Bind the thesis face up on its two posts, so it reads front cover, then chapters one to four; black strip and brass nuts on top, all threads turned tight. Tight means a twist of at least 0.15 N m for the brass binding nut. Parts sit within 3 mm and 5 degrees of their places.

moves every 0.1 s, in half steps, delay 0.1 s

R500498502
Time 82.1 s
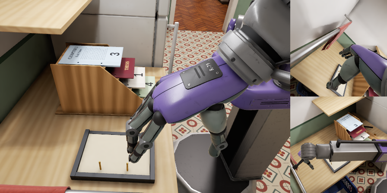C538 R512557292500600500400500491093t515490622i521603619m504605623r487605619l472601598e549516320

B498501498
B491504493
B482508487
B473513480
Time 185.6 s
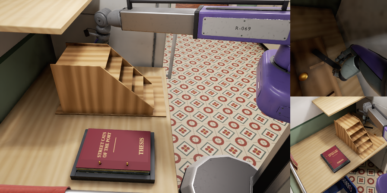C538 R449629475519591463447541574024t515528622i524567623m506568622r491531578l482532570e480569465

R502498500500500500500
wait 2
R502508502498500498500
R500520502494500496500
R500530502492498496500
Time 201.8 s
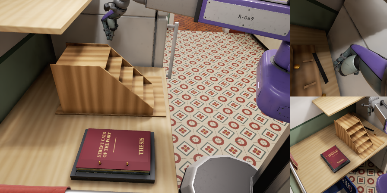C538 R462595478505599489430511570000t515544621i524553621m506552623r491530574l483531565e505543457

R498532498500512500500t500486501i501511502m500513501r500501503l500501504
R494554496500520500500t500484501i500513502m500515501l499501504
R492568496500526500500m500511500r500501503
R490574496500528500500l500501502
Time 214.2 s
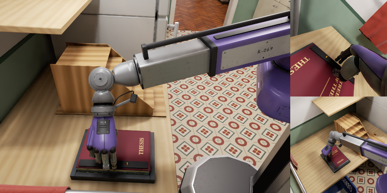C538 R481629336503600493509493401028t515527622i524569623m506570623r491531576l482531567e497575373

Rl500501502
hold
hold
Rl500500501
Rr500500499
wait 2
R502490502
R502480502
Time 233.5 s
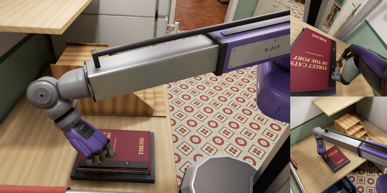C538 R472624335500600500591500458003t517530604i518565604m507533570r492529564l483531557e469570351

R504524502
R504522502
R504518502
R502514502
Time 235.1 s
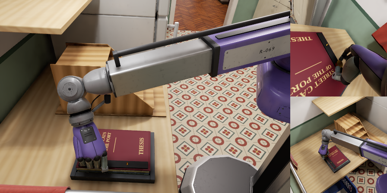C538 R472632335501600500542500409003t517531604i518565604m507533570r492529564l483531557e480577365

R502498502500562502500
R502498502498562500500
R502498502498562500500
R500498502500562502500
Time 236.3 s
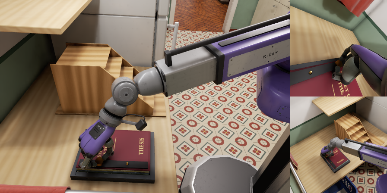C538 R472632336500600500424500435003t518530604i518565604m507533570r492529564l483531557e514576365

R502498502500562500500
R502498502500562500500
R500498502500562500500
R500498502500562500500
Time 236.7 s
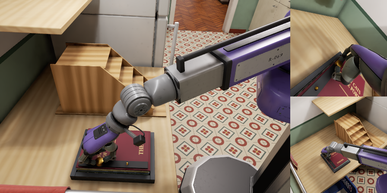C538 R472632336500600500404500473003t517530604i518565604m507533570r492529564l483531557e520576357

R500498502500564500500
R502500502502564500500
R502500502502564500500
R500498502500564500500
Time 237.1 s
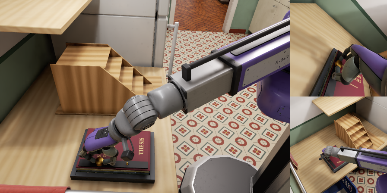C538 R472632336500600500401500516004t517530604i518564604m507533570r492529564l483531557e522576347

R500498502500562500500
R500500502500562500500
R502500502502562500500
R502500502502562500500
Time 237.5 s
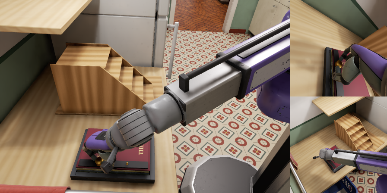C538 R472632336499600499417500556004t517530604i518564604m507533570r492529564l483531557e519576337

R502498502500562498500
R500498502500562498500
R500498502500564498500
R502500502500562498500
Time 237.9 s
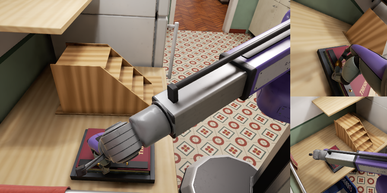C538 R472632336499600500449499586004t517530605i518564604m507533570r492529564l483531557e511577328

R502500502500562500500
R502500502500562498500
R500498502498562498500
R500498502498562498500
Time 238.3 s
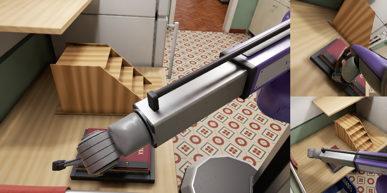C538 R472632336499600501489499599004t517530605i518564604m507533570r492529564l483531557e501577322

R502498502500554498500
R502498502500542498500
R502498502498524498500
hold
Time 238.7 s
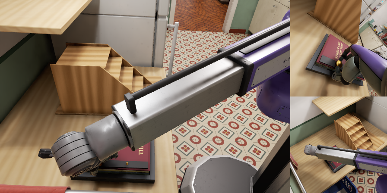C538 R472632336499600501526499596004t517530605i518564604m507533570r492529564l483531557e491577320

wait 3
Rt500503498i500498499r500500499
Rt501500500i500499500r500500501
Rt500499500i500501500r499500500
Rr500500499
Rt500499500i500501500r500500499
Rt500498500i500502500
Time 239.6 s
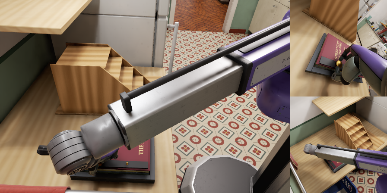C538 R472632336500600500530500595006t517529605i518565605m507533570r492529565l483531557e489577321

Rt499494501i499505500m500500501r500500501l500500501
Rt498492500i499507500m500501508r500500503l500500502
Rt499495499m500501511r499502509l500500508
Rm500502511l500500508
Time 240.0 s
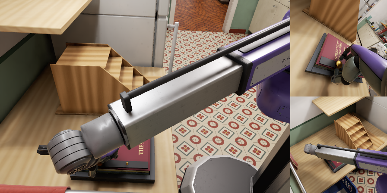C538 R472632336500600500530500595015t516522605i517571605m507533575r492529567l483531558e489577321

Rt501500499m499503508r499501506l500501509
Rm499502506r500501504
Rt501500500m500501503r500501503l500502505
Rm500501502r500501502l500501502
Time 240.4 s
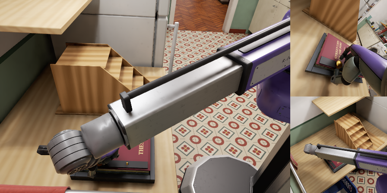C538 R472632336500600500530500595017t517522604i517573605m506536586r492531577l482531568e489577321

Rr500500501l500501502
Rl500500502
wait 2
R500492502
R502482502
R502464502
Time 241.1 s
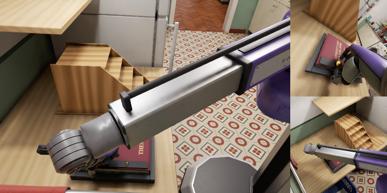C538 R472631336500600500530500595018t517522604i517573605m506536586r492531578l482532570e489577321

R502448500
R500444500
R502456500
R502472502
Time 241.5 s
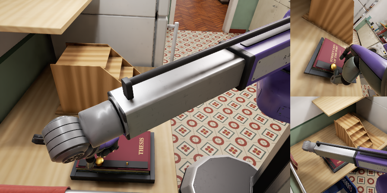C538 R472622336500600500530500595018t517522604i517573605m506536586r492531578l482532570e489569321

hold
hold
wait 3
Rt500500501i500501502m500500501
Rt501496506i499508509m499505507
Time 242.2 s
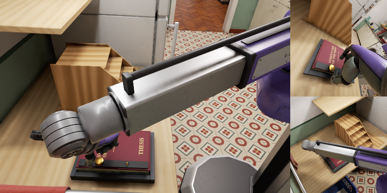C538 R472620336500600500530500595018t517522604i517573605m506536586r492531578l482532570e489566321

Rt502485514i502519515m498521527
Rt500475515i505526511m498552535
Rt496474511i505518506m501561527
Rt498483504i505511500m502541511
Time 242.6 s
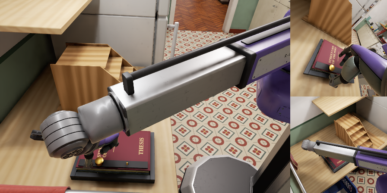C538 R472620336500600500530500595065t518503620i520596620m504570619r492531578l482532570e489566321

Rt500491501i503505499m502524500
Rt501497500
Rt499498500
R502496502500496500500t498504500i500497501m500496500
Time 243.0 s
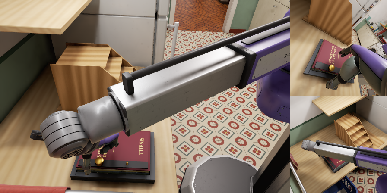C538 R472620336500600500530500595093t517490622i523604619m506604623r492531578l482532570e489566321

R502494502500488500500t499508500i500493502m500491500
R500494500500472500500t499511500i500491503m500488500
R500496500500454500500t500511500i500491503m500489500
R500496500500438500500t500510500i500492502m500489500
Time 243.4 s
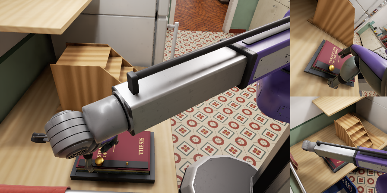C538 R472619336500600500518500598081t515499622i523596621m506595623r492531578l482532570e492566321

R502496500500426502500t500511500i500491501m500489500
R500496500500422502500t500509500i500490501m500489500
R500496502500420502500t500507500i500490500m500489500
R500498502500420502500t500506500i500489500m500489500
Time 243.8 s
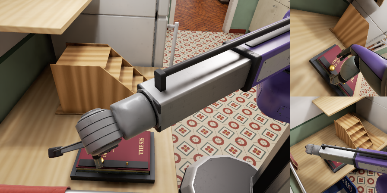C538 R472619336501600500468500595056t515511622i523584623m506581623r492531578l482532570e504566323

R502498502498420502500t500505500i500490500m500494500
R500498502498418500500t500506500i500495500m500495500
R500498502500414500500t500507500i500495500
R500500502500414502500t500500499i500498500m500499500
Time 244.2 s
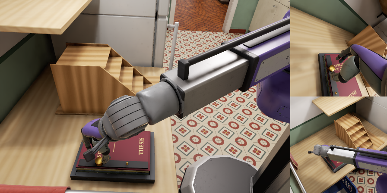C538 R471619336501600500422501562040t515518622i523574623m506572623r492531578l482532570e516565333

R502500500498414502500t500501499i500495500m500496499r500500498l500500499
R500500502498416502500t500501500i500498500m500499500r499500500l500501500
R500498502498422502500t500505500
R500498502498428500500t500501500m500501500
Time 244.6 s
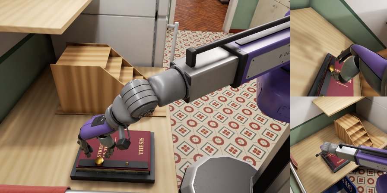C538 R471619335500600501400500509034t515521622i523570623m506569623r491531578l482532570e521565346

R500498502498432500500t500505499i500498499m500498499r500500498l501500500
R500500502496436500500t499502500i500501500m500501500r501500500l501500501
R500500502496438500500i500501500
R500498502498438500500
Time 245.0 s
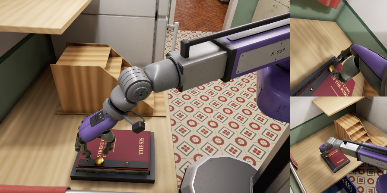C538 R471619335500600501407500464030t515525622i523570623m506570623r491531578l482532570e520565357

R500498502498434500500
R500500502498430500500
R500500502498424500500
R500500502498420498500
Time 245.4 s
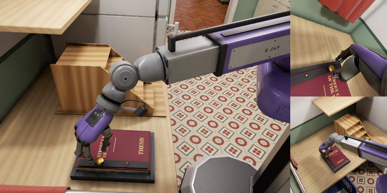C538 R471620335499600501433500425031t515524622i523571623m506571623r492531579l482532571e512566365

R500500502498416498500
R500502502498416498500
R502502502498418498500
R502500502498420498500
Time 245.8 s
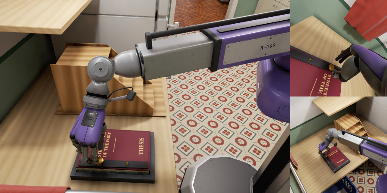C538 R471620335499600501484501401031t515524622i523571623m506571623r492531579l482532571e498566369

R502500502500420498500
R502502502500420498500
R502502502500418498500
R504502502500416498500
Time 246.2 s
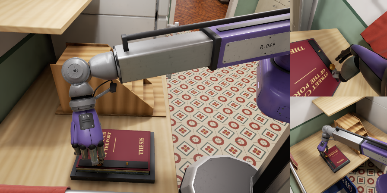C538 R471621336499600500539501408031t515524622i523571623m506571623r492531579l482532571e484567367

R504502500500414498500
R504504500500418498500
R504502502502430498500
R504504502502448498500
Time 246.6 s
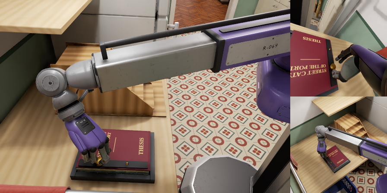C538 R472622336499600499582500443031t515524622i523571623m506571623r492531579l482532571e472568357

R504510500502468498500
R502516500500484498500
R502518502500494500500
R502514502
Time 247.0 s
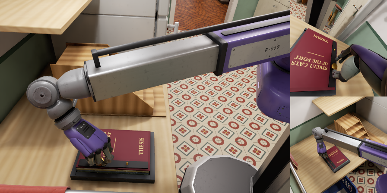C538 R472624336500600500592500461031t515524622i523571623m506571623r492531579l482532571e469570351

hold
hold
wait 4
R502494502
hold
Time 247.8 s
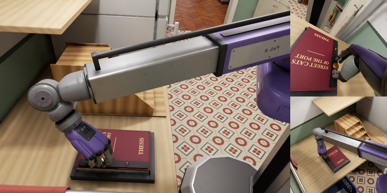C538 R472626336500600500592500462031t515524622i523571623m506571623r492531579l482532571e469572351

R502496500
R502502500
R502506498t500502500i500499500m500498500
R502506500t500505500i500496500m500495500
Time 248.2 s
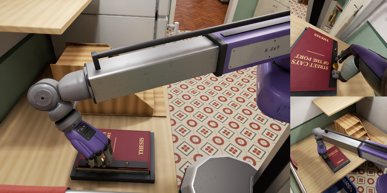C538 R472626336500600500592500462031t515524622i523571623m506571623r492531579l482532571e469572351

R502504500m500495500
Rt500504500i500495500m500495500
Rt500504500i500495500m500495500
Rt500499500i500495500m500495500
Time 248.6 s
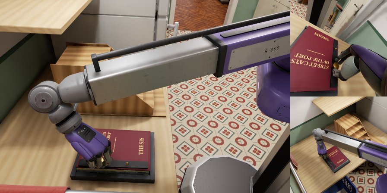C538 R472627335500600500592500462022t515529622i523566623m506565623r492531579l482532571e469573351

R502498502500502500500i500495499m500495500
R502498502500518500500t501505499i500498500m500498499r500500499
R500498502500536500500t501513496i499495499m500495497r500499496l501500497
R500498502500560500500t502519494i499492498m500492496l501499496
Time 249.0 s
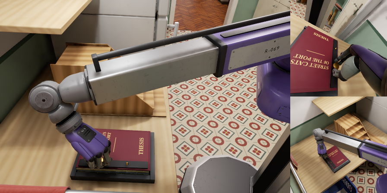C538 R472627335500600500591500458019t515528622i524563623m506562624r492531579l482532571e469573352

R502498502500576500500i498490498m500491496r500499496
R502498500498586500500i498489497m499490496r500499496l501499496
R502498500498590500500t503517494r500499496l501499496
R502498502498590502500t504517494r500499496
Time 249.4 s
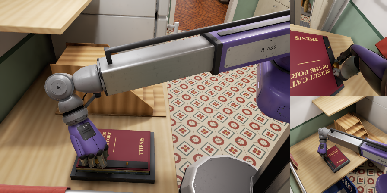C538 R472627335500600501561500421016t514531622i524562623m507562623r492530574l483531566e476573362

R502500502500590502500m500492497r500499496l501500496
R502500502500590502500r500499496l501500496
R502502502500588500500t503513496i499493498m500498499r500499496
R504506502500588502500t501504499i500499500m500501500r500500496
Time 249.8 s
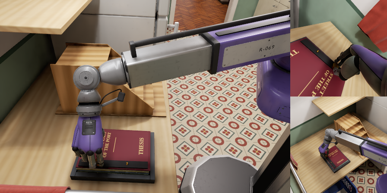C538 R472626335500600501502501400008t515535620i523560622m506557621r492529570l483531561e491572369

R502506500500588502500
R502506500500588502500t502505499i500499500m500499500l500501502
R502506500500588502500t503508498i499497499m500497499
R502506502500588502500t503510497i499496499m500496499
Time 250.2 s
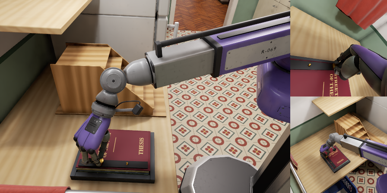C538 R472626336501600500444501417007t513536620i523558622m506558621r492529567l484531559e507571368

R502506500500588502500t503511497i499495499m500495499l500500501
R502506500502588502500t503512496r499500497l501500500
R502508500502588500500t503513495i499495498m500494498l501500499
R502508500502590500500t504514495i499495499r500500497l501500498
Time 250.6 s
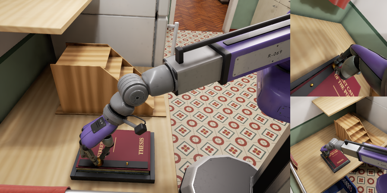C538 R472626336500600499407500464005t513537620i523556622m506557622r492529567l483531560e519571359

R502508500502588500500
R502508500502590500500
R500508500502590500500
R500508500502590500500r499500498
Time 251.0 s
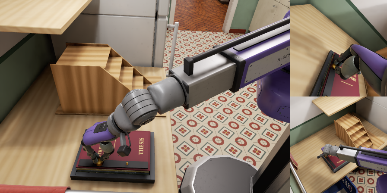C538 R472626336500600499403500524003t512538620i523555621m506557622r492529565l483531558e521571345

R500508500502590500500
R500508500502590500500
R500508500502590498500
R500508500500588498500
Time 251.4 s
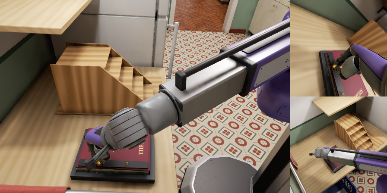C538 R472626336499600500435500576003t511538620i523555621m506557622r492529565l483531557e514572331

R500508500500590498500
R500508500500588498500
R498508500500588498500
R498506500500576498500
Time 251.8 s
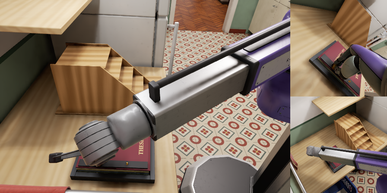C538 R472626336499600500491500600003t512538620i523555621m506558622r492529565l483531557e500572322

R498506502500560498500
R498506502500534498500
hold
hold
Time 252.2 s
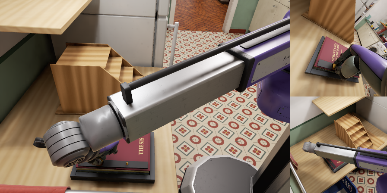C538 R472626336499600500533500594003t511539620i523555621m506558622r492529565l483531557e488572321

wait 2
R500502502t505510496i500498499m500495497r500500499l500500501
R500500502t504501499i500505501m500502499r500500503l500500502
R500498502t504490502i501512502m500510501r499502510l500500508
R500496502500496500500t503486502i501512502m500512501r499501508l500501512
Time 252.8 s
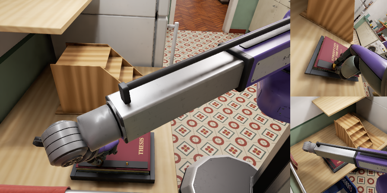C538 R472626336500600500534500594004t512539620i523556621m506558622r492529565l483531558e488572321

R500498502500478500500t502485502i501513501m500510501
R500498502500454500500t501492501i500508500r500501503
R502498502500426500500t500497500i500504499r500501503
R502498502500404500500t500501500i500501499l500501502
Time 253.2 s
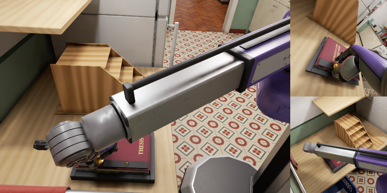C538 R472626336500600500519500598032t515524622i524571624m506570623r491530575l482531568e492572321

R504498500500390500500t500501500i500499499l500501502
R502500500500388502500
R502500502500388502500
R502500502500388502500
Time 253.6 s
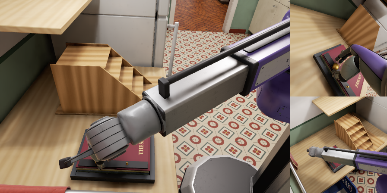C538 R472626336501600500452501588032t515524622i524571623m506571623r491531578l482532570e509571327

R502500502500388502500
R502500502498388502500
R502498502498390502500
R502498502498390502500
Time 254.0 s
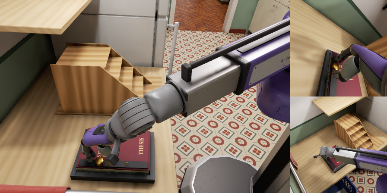C538 R472627336501600501404501528031t515524622i524571623m506571623r491531578l482532570e521571343

R502500502498392502500
R500500502496392502500
R500498502496392500500
R500498502496388500500
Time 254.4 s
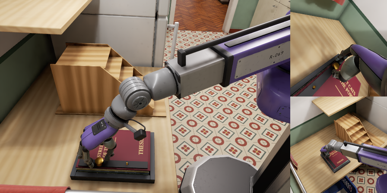C538 R472627335500600501410501456031t515524622i524571623m506571623r491531578l482532570e518572360

R500498502498388500500
R500500500498388500500
R500498500498388498500
R500498500498388496500
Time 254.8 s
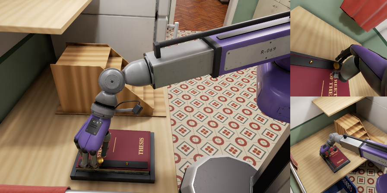C538 R472627336499600502466501406031t515524622i524571623m506571623r491531578l482532570e502572369

R500498502498388496500
R502498502498388498500
R502498502500388498500
R502498500500390498500t500501500m500499500
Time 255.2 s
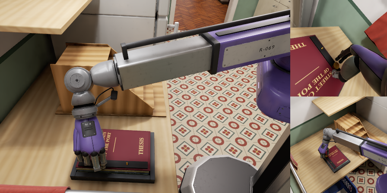C538 R472627336499600500541501409031t515524622i524571623m506571623r491531578l482532570e482573366

R500496500500404496500t500505500i500496500m500496500
R502496500500422496500
R502496500502452498500t500505500i500496500m500496500
Rt500504500i500496500m500496500
